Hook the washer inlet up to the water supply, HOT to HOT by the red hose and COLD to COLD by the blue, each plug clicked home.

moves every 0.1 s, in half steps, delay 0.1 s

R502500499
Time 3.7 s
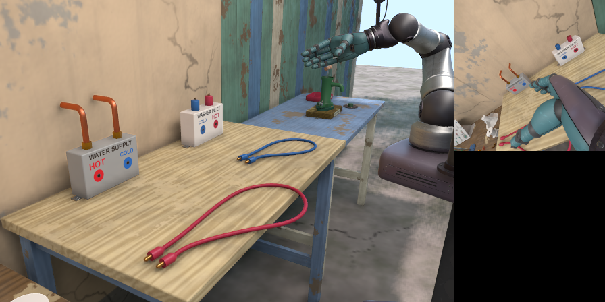C520 R565529521424532443444514582096t515488623i521606624m504606625r487607622l472604602e679530591

B501503502
B504510506
B509520512
B514530518
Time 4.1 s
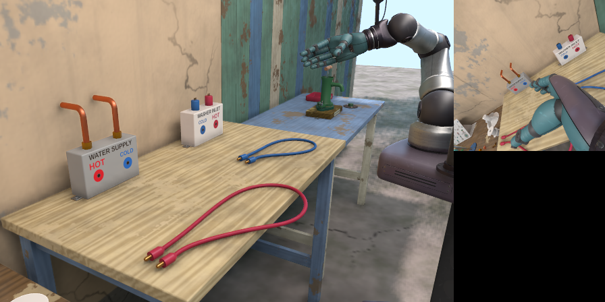C520 R562529518425531442443514581096t515488623i521606624m504606625r487607622l472604602e673530590

B517539523
B520547528
B522554531
B524558534
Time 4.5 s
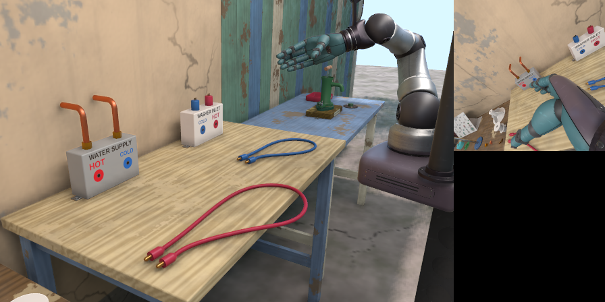C520 R540529504430532436437514576096t515488623i521606624m504606625r487607622l472604602e646530584

B525561536
B526563538
B526563537
B525560536
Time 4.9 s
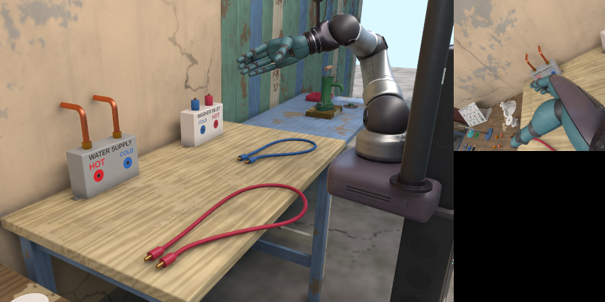C520 R513529481438532429429514569096t515488623i521606624m504606625r487607622l472604602e610530573

B523556534
B521551531
R504498499 B518544526
B515536521
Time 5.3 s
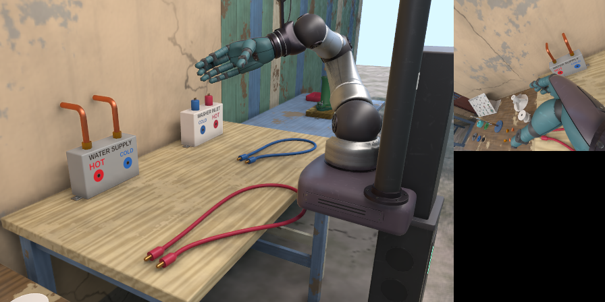C520 R492529460445532423423514562096t515488623i521606624m504606625r487607622l472604602e581530560

B512527516
B508517511
B504508505
hold
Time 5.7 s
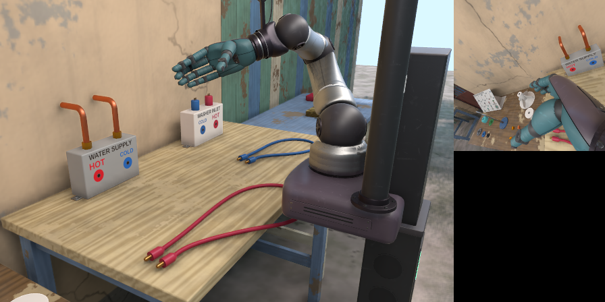C520 R485529451447532421420514559096t515488623i521606624m504606625r487607622l472604602e570530555

hold
hold
hold
hold
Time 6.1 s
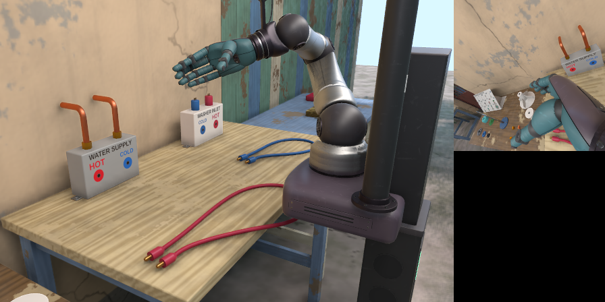C520 R486529452447532421420514559096t515488623i521606624m504606625r487607622l472604602e571530555

hold
Ri501500500r500494501l500499500
Ri502500500m501500500r500467498l502482507
Rm502500500r502438474l505451500
Ri502500500m502500500r502444453l507437475
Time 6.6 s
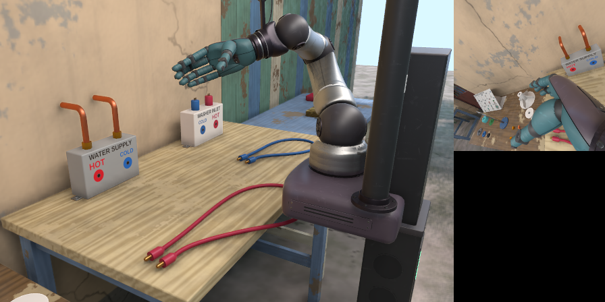C520 R486529452447532421420514559096t515488623i522605624m504606625r487586622l473594607e570530555

Rr503468451l505455455
Rr502492471l503483458
Rr500499490l500499479
Rl501500496
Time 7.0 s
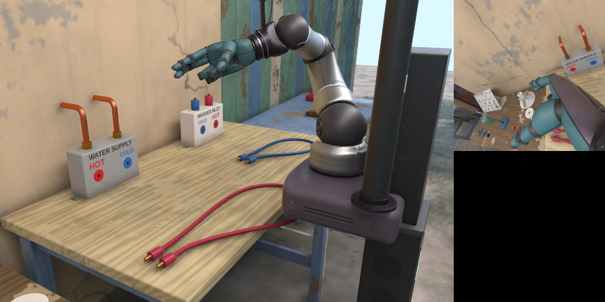C520 R486529452447532421420514559096t515488623i524605624m506606625r490540571l478539564e570530555

R503504505t500510501i500486501m500489500r500501496l501500497
R507510520503500498500t500512501i500485501m500488500e523518508
R513522542508498497500t500513501i500487500m500488500e543544516
R520532567511498495500t500512500i500489500m500488500
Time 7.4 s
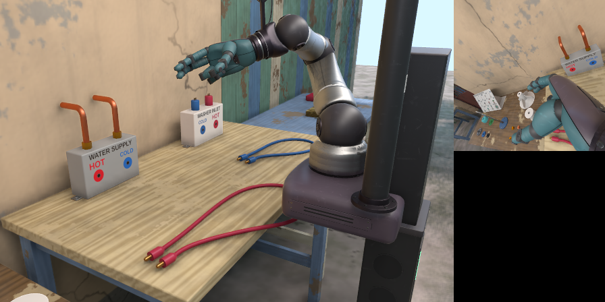C520 R486530454447533422421514559081t515498624i524592626m506596625r490540567l479539560e574533556

R526544585514498492500t500513500i500488500m500488500
R530550599516498491500t500512500i500488500m500488500
R531554606519496492500t500512500i500488500m500488500e568632516
R532556607520496491500t500511500i500489500m500488500
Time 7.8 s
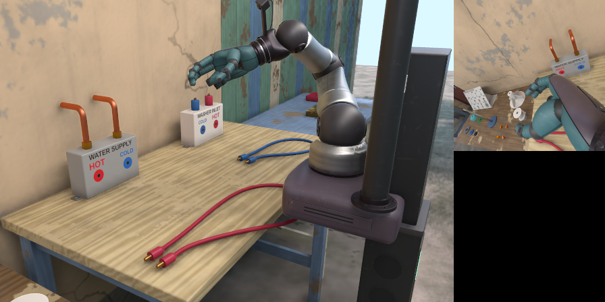C520 R490538469450541424420512559053t515512624i524578625m506582625r490540566l479539559e585552561

R532560607520496491500t500510500i500495500m500488500e592604484
R532560607520498491500t500508500i500496500m500495500e618572466
R533558609520498491500t500503500i500498500m500496500e613566459
R533556609520498491500t500499500i500499500m500499500e583570461
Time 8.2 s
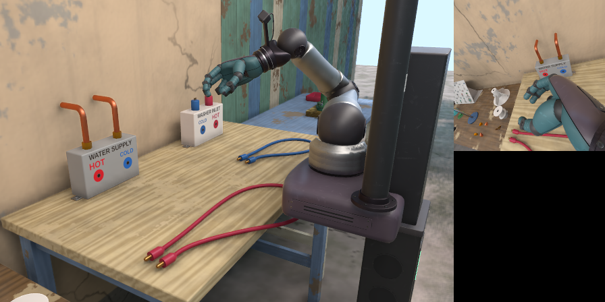C520 R495549488454552428420510559032t515523624i524570626m506570625r490540566l479539559e603569557

R531556610520498491500t500505499i499496499m500495499r500500499e559578466
R530558609520498491500t500502500i500499500m500499500e543576467
R530558609520498491500t501507499i500496499m500497499e536570467
R530558609519498489500t500499500i500501500m500501500e533562470
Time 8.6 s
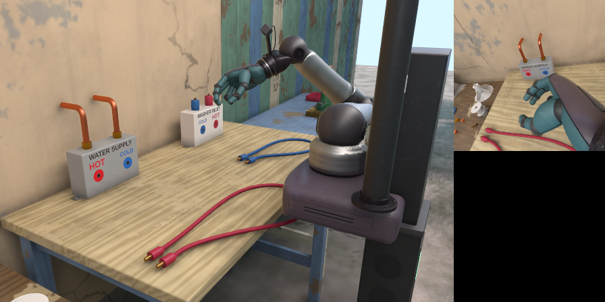C520 R500559508458563434419507558026t515526624i523567625m506567625r490540566l479539559e612582551

R530558609519498489500t500499500i500501500e528552470
R530558609520498491500e524544471
R532558607520498491500e522538472
R532558607520500491500e519534475
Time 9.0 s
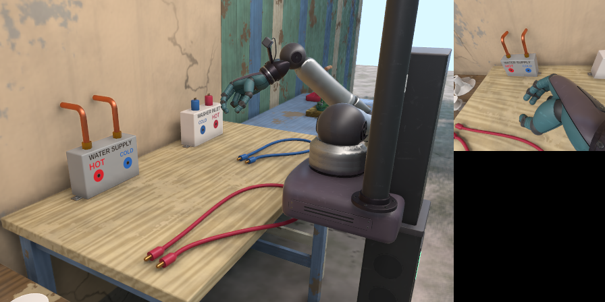C520 R505570527462572441419505558027t515526624i524568625m506568625r490540566l479539559e617591546

R531558606520500491500e517528478
R529558607520500491500e512524482
R529558607520500491500e505520487
R530558609520500491500e506516488
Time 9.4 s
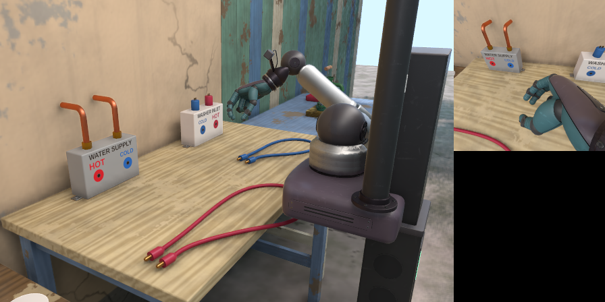C520 R510580547466580450418502558027t515526624i524568625m506568625r490540566l479539559e619596543

R532558607520500491500e503514490
R532558607520500491500e503510493
R531558606520500491500e498508497
R529558607520500491500e499506498
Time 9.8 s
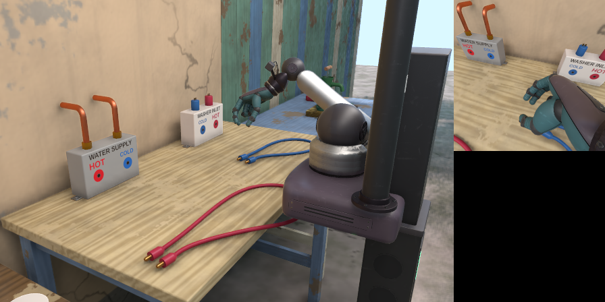C520 R515591566471587459418500558027t515526624i524568625m506568625r490540566l479539559e619598541

R529556604520500491500e494506502
R528554598519500492500e492504503
R524546583516500491500e492504503
R518534563513500494500
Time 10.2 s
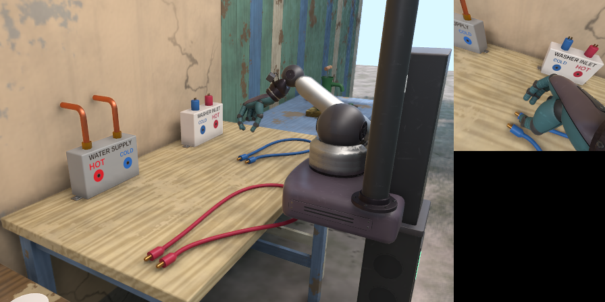C520 R520601585476592469418497557027t515526624i524568625m506568625r490540566l479539559e618599541

R512522541509500496500
R505512521
hold
hold
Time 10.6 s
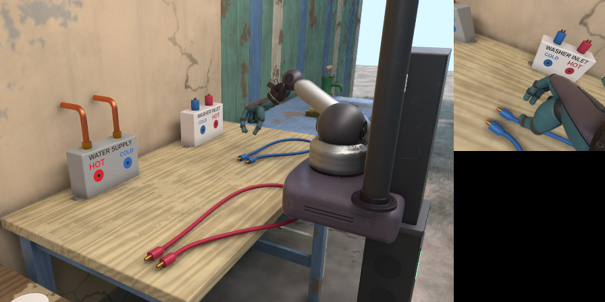C520 R522605593478594473418497557027t515526624i524568625m506568625r490540566l479539559e617599542

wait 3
R502496496
R501496494
hold
hold
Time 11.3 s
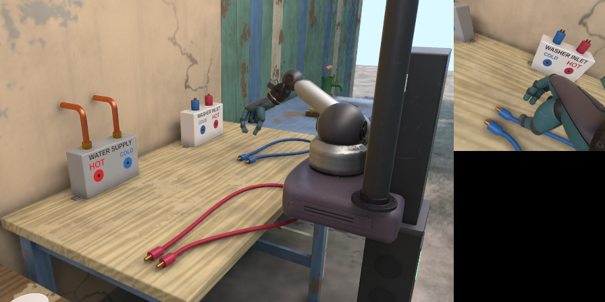C520 R522605592478594474418497557027t515526624i524568625m506568625r490540566l479539559e618599542

hold
R497510492500504500500
R494526487500510500500
R489546478500516500500
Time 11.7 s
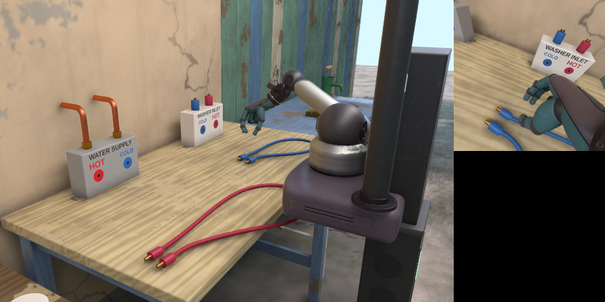C520 R522607591477594474419497559027t515526624i524568625m506568625r490540566l479539559e618600541

R486560473500520500500e525518470
R485562472500518500500e531506471
R487556475500516500500e527502476
R489544481500512500500e519504482
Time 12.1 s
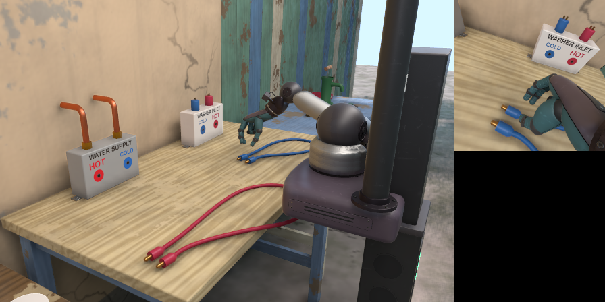C520 R520617587475594477426497567027t515526624i524568625m506568625r490540566l479539559e623602536

R491536484500508500500e515502487
R492532489502506499500e513496491
R492532489e511496492
R492530489e511492495
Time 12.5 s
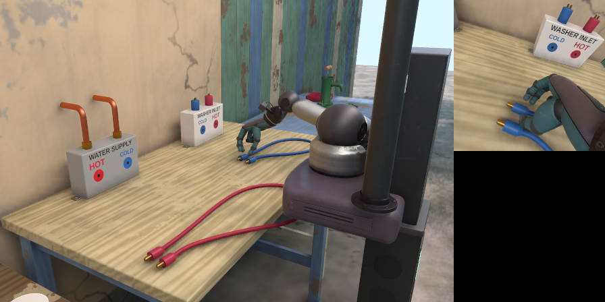C520 R518623585474594478429497570027t515526624i524568625m506568625r490540566l479539559e625602534

R493528490e509492496
R495518493e508492497
hold
hold
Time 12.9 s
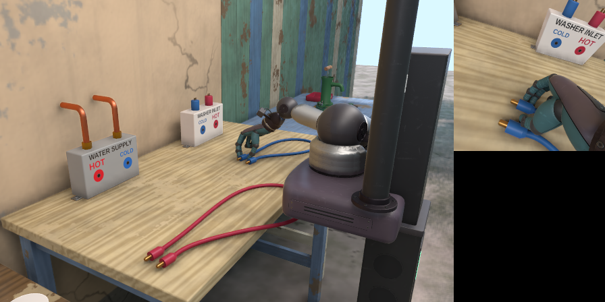C520 R517627584474594478429497570027t515526624i524568625m506568625r490540566l479539559e626601534

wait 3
Rm501501500
R499502498m501501501
hold
Rm500501501
hold
hold
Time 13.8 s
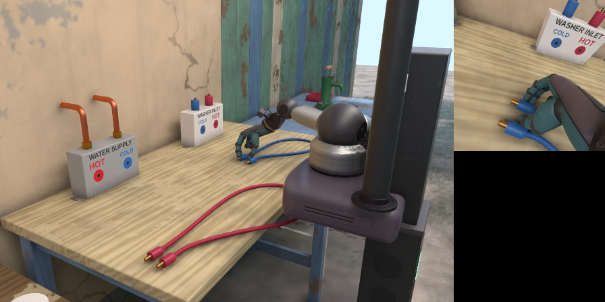C520 R517627584474594478429497570027t515526624i524568625m507568625r490540566l479539559e626601534

Rt500504500i500496500m500496500
hold
Rt500504500i500496500m500495500
Rt500504500i500496500m499495500
Ri500496500
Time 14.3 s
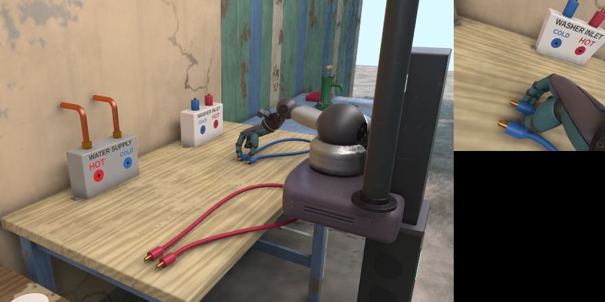C520 R517627584474594478429496570020t515529624i524563625m507564625r490540566l479539559e626601534

Rt500499500i500499500m499500500
Rt501514496i499494498m500494497r500500499l500501499
Rt503528489i498488495m499487494r500500497l500500498
Rt505537482i497482493m499482492l501500497
Rt504535483r500500497l501500497
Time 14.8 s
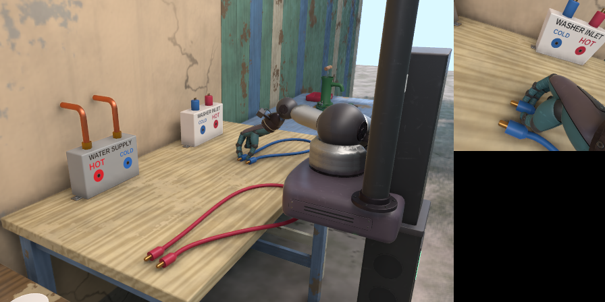C520 R517627584474594478429497570016t515532624i524562625m506563624r490540564l479539558e626601534

Ri497481493m499482492r500500497
Rr500500497l500500498
Rr500500497l500500498
hold
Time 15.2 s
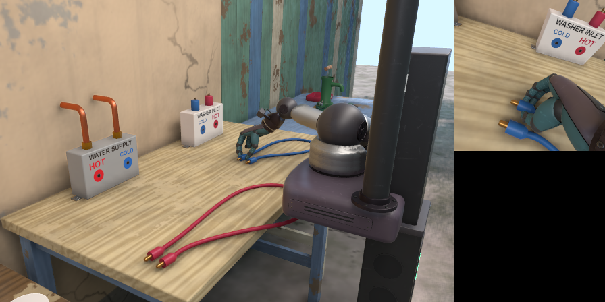C520 R517627584474594478429497570015t515533623i523563625m505563625r490540561l479539555e626601534

Ri498480492r500501497l500501498
hold
R500492500
R498476501r499501499l500501499
R492458506500502500500t503531486i498482493m500483492r499501499l500501499
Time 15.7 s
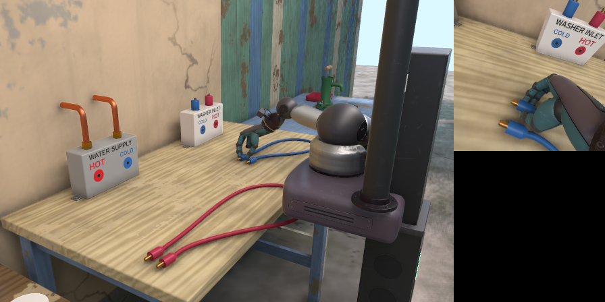C520 R517627584474594478429497570015t515533623i523563625m505563625r490541558l479540552e626600534

R483444514t501523491i498486495m501487495e486470529
R468442527501504502500r500501499l500501499
R451444542500504500500i498486495
R438446558500510500500m499487494r500501499e442454563
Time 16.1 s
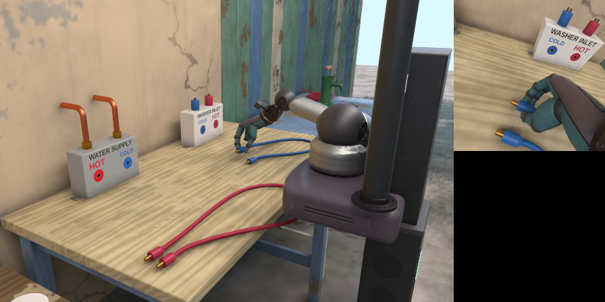C520 R513618588473594479430497572016t515532624i523563625m507563625r490542556l478542551e622594541

R429446572500520500500e430452567
R438450578501534502500e437452557
R459460573501548502500t502526490i498485495m499486494e451456542
R483472563503558500500t502529488i498484494m498484493r500501500e471464525
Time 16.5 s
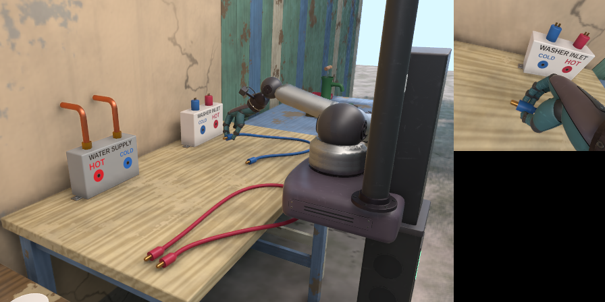C520 R502609600471594482440497580016t515532624i523562625m507563625r490543556l478542551e611586551

R504484551503562500500t503533485i497482493m498483491e483474514
R513494542503564500500t504535484i497482493m498482491e488478511
R515500538501564502500t503532486i497483494m500483492e482484513
R509504533500566500500t502526490i498486495m501486494r500500499e473486517
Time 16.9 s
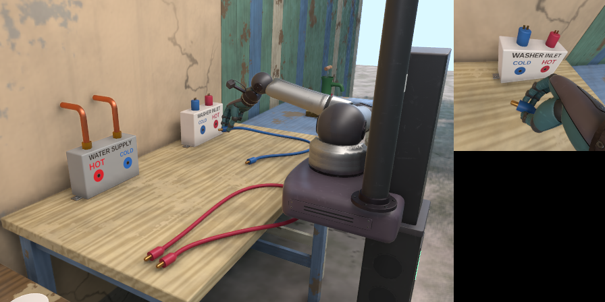C520 R502607610466594494473497596015t515532624i523562625m505563625r490543556l478542551e608582553

R501506529500566500500t503529487i498484494m501485493e459488522
R490510527502566499500t504533485i498482493m499483492e441488527
R479516522502564499500t504535484m498482491e426490530
R468520520502562499500e410492532
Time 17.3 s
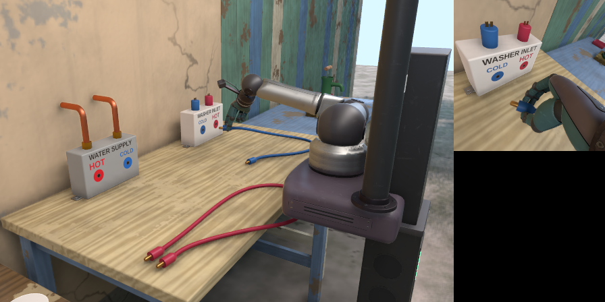C520 R501609616466594507512497599015t514532624i524561625m507563625r490543555l478542551e599580557

R463520517500558500500e403494529
R460520516500550500500e408498523
R460516516500538500500t505532486i497484494m500483492e417498517
R461512518502524499500t504524491i497488496m500487494e428500512
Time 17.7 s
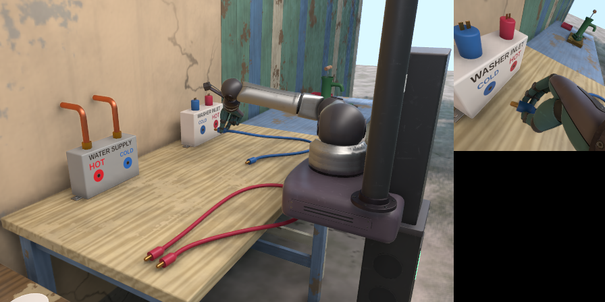C520 R495613620471594517544497590015t514532624i524561625m506563625r490543555l478542551e583579561

R464508518502514499500
R473506514i498488495
R485502506
hold
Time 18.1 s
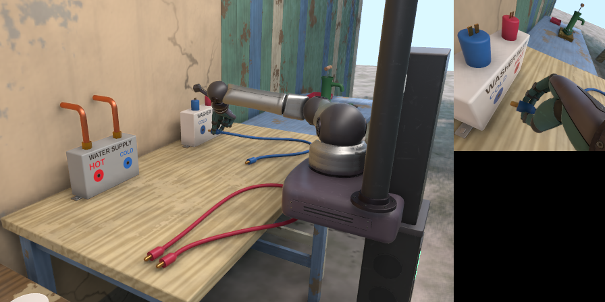C520 R489615623473594520551496586016t514532624i523561625m506563625r490543555l478542551e575579562

hold
hold
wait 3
Rt505525491
hold
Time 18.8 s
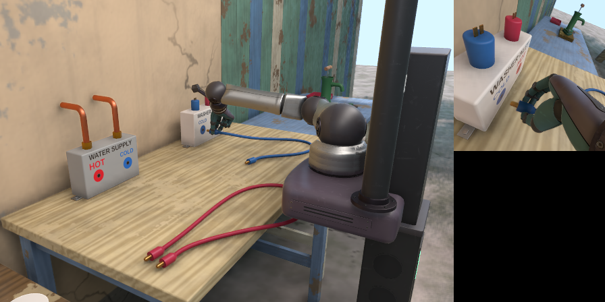C520 R489614623473594520551496586016t514531624i524561625m506563625r490543555l478542551e575579562

hold
R495498503500506500500
R487498509500512500500e471482504
R482498513500514500500e462472505
